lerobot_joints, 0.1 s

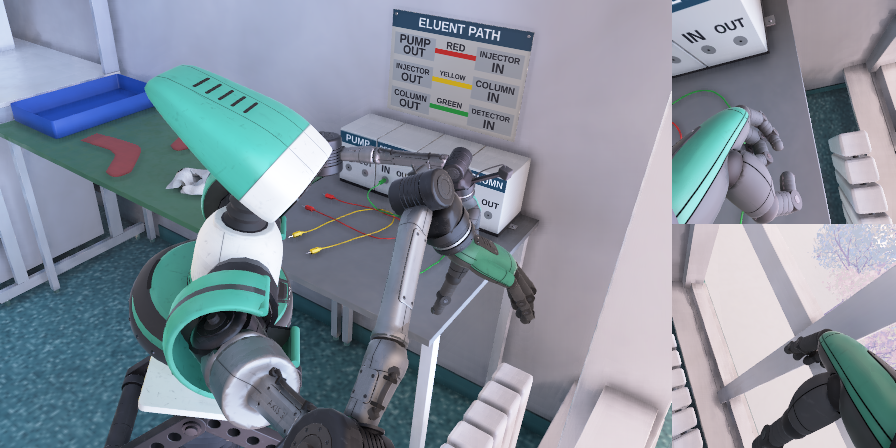R joints 125 64 -67 124 -89 102 -121, 423 -199 1131, 0 0 -100, 100 0 0, 96, tips 15 -12 123, 21 106 124, 4 106 125, -13 107 122, -28 104 102. L joints 90 63 -72 96 72 -88 104, 580 311 891, 5 -48 -87, -37 -82 43, 15, tips 17 -26 106, 17 -68 108, 6 -44 74, -10 -40 66, -21 -39 60. Torso joints 176. Base. Camera 172 -855 1677, 6 85 -52, 100 -6 2
{"right_j1.pos": 125.0, "right_j2.pos": 64.3, "right_j3.pos": -66.9, "right_j4.pos": 124.0, "right_j5.pos": -89.3, "right_j6.pos": 101.9, "right_j7.pos": -121.5, "right_grip.pos": 100, "right_thumb_x.pos": 15.0, "right_thumb_y.pos": -12.0, "right_thumb_z.pos": 123.1, "right_index_x.pos": 21.1, "right_index_y.pos": 105.6, "right_index_z.pos": 124.2, "right_middle_x.pos": 4.0, "right_middle_y.pos": 106.3, "right_middle_z.pos": 125.3, "right_ring_x.pos": -12.5, "right_ring_y.pos": 106.7, "right_ring_z.pos": 121.6, "right_little_x.pos": -28.1, "right_little_y.pos": 104.4, "right_little_z.pos": 102.2, "left_j1.pos": 90.4, "left_j2.pos": 63.3, "left_j3.pos": -72.5, "left_j4.pos": 96.1, "left_j5.pos": 72.0, "left_j6.pos": -87.8, "left_j7.pos": 104.5, "left_grip.pos": 15, "left_thumb_x.pos": 16.6, "left_thumb_y.pos": -26.2, "left_thumb_z.pos": 106.4, "left_index_x.pos": 17.1, "left_index_y.pos": -68.2, "left_index_z.pos": 108.2, "left_middle_x.pos": 6.4, "left_middle_y.pos": -43.5, "left_middle_z.pos": 74.3, "left_ring_x.pos": -10.0, "left_ring_y.pos": -40.0, "left_ring_z.pos": 65.5, "left_little_x.pos": -21.1, "left_little_y.pos": -38.8, "left_little_z.pos": 59.8, "t1.pos": 175.9, "forward.pos": 0.0, "left.pos": 0.0, "turn_left.pos": 0.0}

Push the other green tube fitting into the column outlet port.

{"right_j1.pos": 124.9, "right_j2.pos": 64.3, "right_j3.pos": -67.0, "right_j4.pos": 124.0, "right_j5.pos": -89.4, "right_j6.pos": 101.8, "right_j7.pos": -121.5, "right_grip.pos": 100, "right_thumb_x.pos": 14.9, "right_thumb_y.pos": -12.0, "right_thumb_z.pos": 123.1, "right_index_x.pos": 21.1, "right_index_y.pos": 105.6, "right_index_z.pos": 124.3, "right_middle_x.pos": 3.9, "right_middle_y.pos": 106.3, "right_middle_z.pos": 125.3, "right_ring_x.pos": -12.6, "right_ring_y.pos": 106.7, "right_ring_z.pos": 121.6, "right_little_x.pos": -28.2, "right_little_y.pos": 104.3, "right_little_z.pos": 102.2, "left_j1.pos": 89.9, "left_j2.pos": 69.1, "left_j3.pos": -74.1, "left_j4.pos": 102.1, "left_j5.pos": 73.1, "left_j6.pos": -80.7, "left_j7.pos": 86.4, "left_grip.pos": 16, "left_thumb_x.pos": 16.3, "left_thumb_y.pos": -26.2, "left_thumb_z.pos": 106.9, "left_index_x.pos": 17.3, "left_index_y.pos": -68.5, "left_index_z.pos": 108.4, "left_middle_x.pos": 6.4, "left_middle_y.pos": -43.6, "left_middle_z.pos": 74.5, "left_ring_x.pos": -10.1, "left_ring_y.pos": -40.1, "left_ring_z.pos": 65.7, "left_little_x.pos": -20.7, "left_little_y.pos": -38.8, "left_little_z.pos": 59.7, "t1.pos": 176.3, "forward.pos": 0.0, "left.pos": -0.1, "turn_left.pos": 0.0}
